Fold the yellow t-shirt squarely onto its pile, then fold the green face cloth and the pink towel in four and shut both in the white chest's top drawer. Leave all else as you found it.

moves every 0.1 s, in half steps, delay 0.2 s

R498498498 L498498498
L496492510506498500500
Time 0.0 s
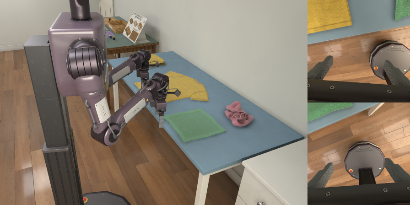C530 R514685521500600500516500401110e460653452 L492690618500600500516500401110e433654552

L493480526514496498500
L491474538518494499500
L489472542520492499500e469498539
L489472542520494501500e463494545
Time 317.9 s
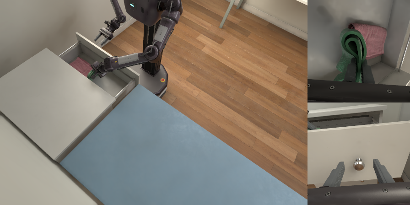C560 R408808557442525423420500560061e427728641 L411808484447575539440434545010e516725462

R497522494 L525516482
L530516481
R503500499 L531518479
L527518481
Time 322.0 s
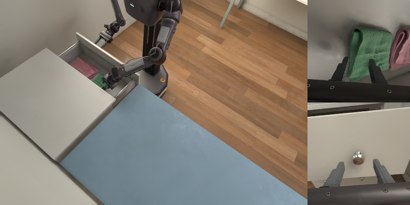C560 R406814555442526423420500560061e429731639 L435824466464590526428456554042e523723458

L511468493493500491500
L510458494493500491500
L509452496493500491500
L506448497493500491503
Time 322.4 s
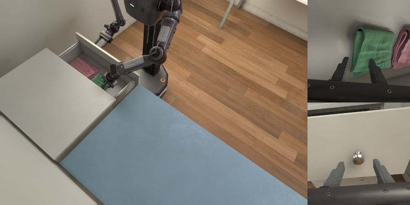C560 R406814555442526423420500560061e429731639 L437816464471593522425463556042e524719455

L507450500
L506452501498500496504e504472486
L504450500
L504450500
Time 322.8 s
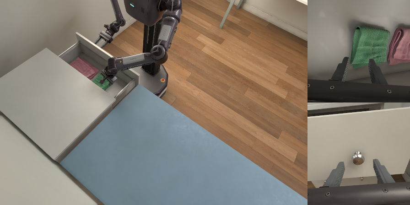C560 R406814555442525423420500560061e429731639 L438805464474595519424468557046e525714452

L506450501498500499500
L504448500498500499504
L504446500
L503446502499500497500
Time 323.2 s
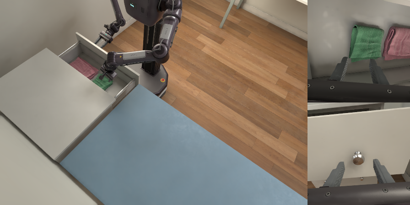C560 R406814555442525423420500560061e429731639 L439794464475595518424469557050e527709450

L503444502
L503444502499502497504
L506442501e498466492
L503440502
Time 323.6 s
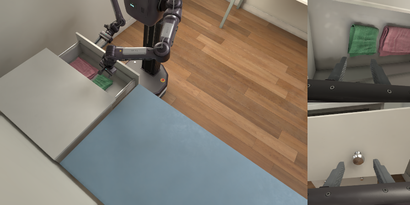C560 R406814555442526423420500560061e429731639 L439782464477596517424471558054e528704448

L503438502498500499500
L503438502
L503456502e496470495
L503482502501500498503
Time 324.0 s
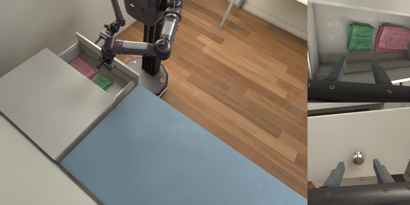C560 R406814555442525423420500560061e429731639 L439770464477596516423472558054e528697446

hold
L502500501500500500500
hold
hold
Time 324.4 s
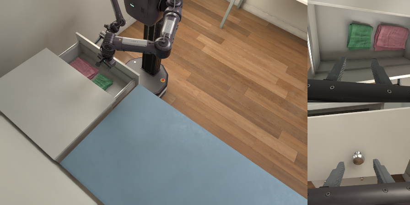C560 R406814555442526423420500560061e429731639 L440768464478596517423473558057e527695446

hold
R494504490500500500497 L503500499
R487508478500500500496
R486510476
R489510480
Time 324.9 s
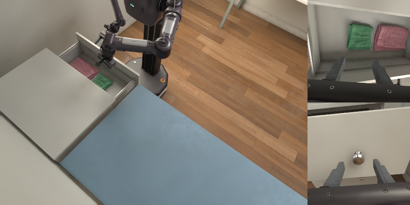C560 R405815554442526423420500560061e429732638 L440768464478596517423472558057e527695446

R491506483500500500495
R492504486500500500493
R494504490
R494502490500500500496
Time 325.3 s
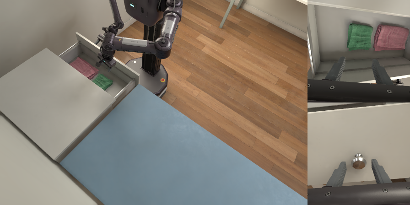C560 R402816549442525423420500560050e429734636 L440768464478596517423472558057e527695446

R495500492
R498500496
hold
hold
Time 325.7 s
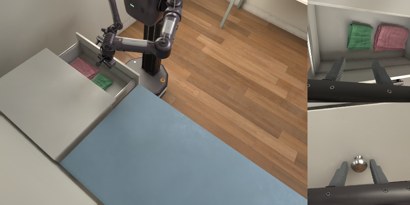C560 R401817547442526423420500560046e429735635 L440768464478596517423472558057e528695446

R503498499500500500488
hold
hold
R503498499500500500489
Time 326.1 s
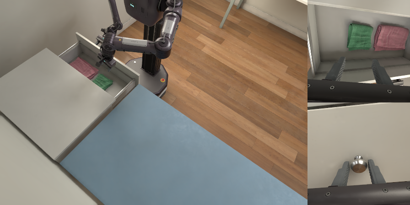C560 R401817547442526423420500560034e429735635 L440768464478596517423472558057e527695446

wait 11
R501498498
R500498496
R498498492
R494498487
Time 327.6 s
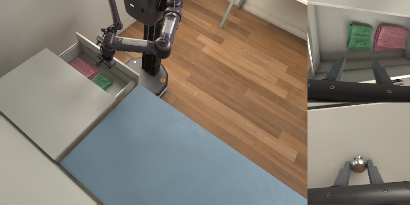C560 R401817547442526423420500560034e429735635 L440768464478596517423473558057e527695446

R490498482
R487498478
R483498474
R481498470
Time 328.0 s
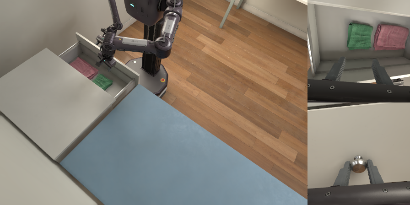C560 R400817546442526423420500560034e428735635 L440768465478596516423473558057e527695446

R476498465
R474498461
R473498459
R473498459
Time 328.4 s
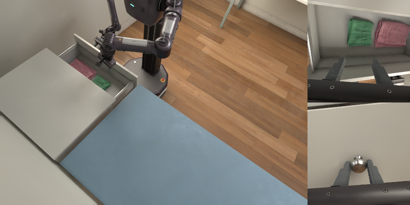C560 R396817540442526423420500560034e427737633 L440768464478596516423472558057e527695446

R473498459
R473498459
R472498458
R471498455e484512472
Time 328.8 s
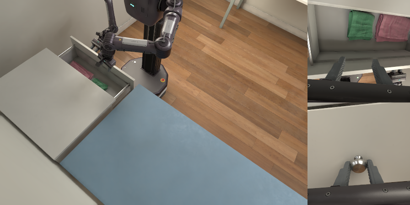C560 R391817534442526423420500560034e425739629 L440768464478596516423473558057e527695446

R469498454
R468498451
R468498451
R470498452
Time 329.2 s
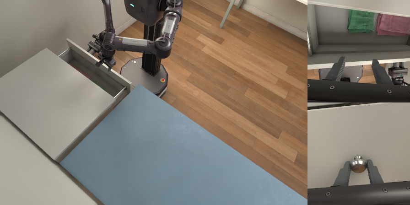C560 R385817526442526423420500560034e422741624 L440768464478596516423473558057e527695446

R469498454
R470498452
R468498451
R469498454
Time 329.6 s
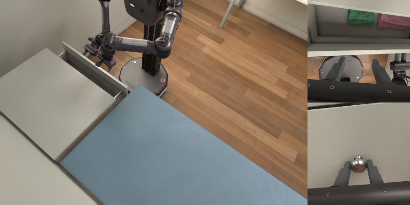C560 R379817517442526423420500560034e421743619 L440768464478596516423473558057e527695446

R471498455
R473498456
R473500459
R475500460
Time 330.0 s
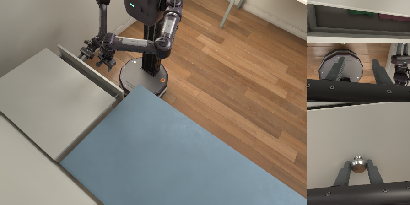C560 R373817509442526423420500560034e420746613 L440768464478596516423472558057e527695446

R477500463
R478500466
R480500467
R482500468
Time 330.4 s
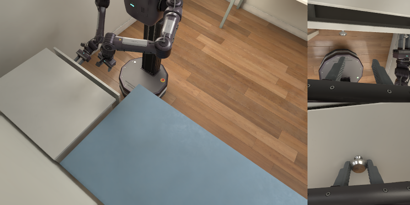C560 R368817502442525423420500560034e419747608 L440768464478596516423472558057e527695446

R482500471
R484500472
R484500472
R486500473e488502472
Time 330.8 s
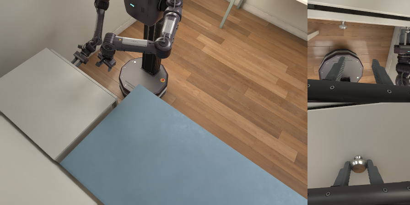C560 R364817497442525423420500560034e418748603 L440768464478596516423472558057e527695446

R486500476e489500475
R489500480
R491500481
R493500484
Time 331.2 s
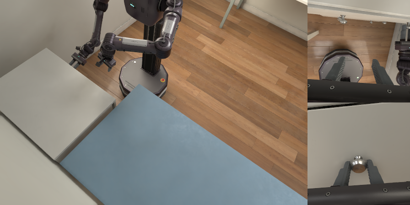C560 R360817492442525423420500560034e417749599 L440768464478596517423472558057e527695446

R495500488
R499500490
R499500490
R497500489
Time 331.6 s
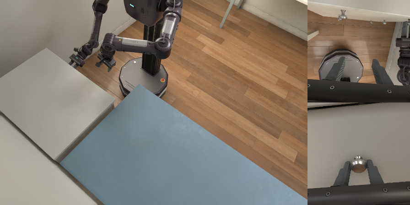C560 R359817490442525423420500560034e416749597 L440768464478596517423472558057e528695446

R495500488
hold
R495500488
hold
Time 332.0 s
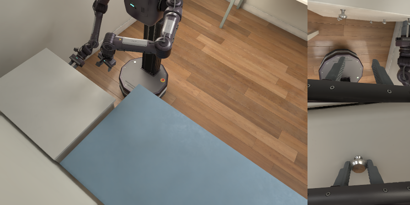C560 R359817490442525423420500560034e416749597 L440768465478596516423472558057e527695446

hold
R496500491
R499500495500500500510
R499500497500500500506
R501500498501500498521
hold
R502496501
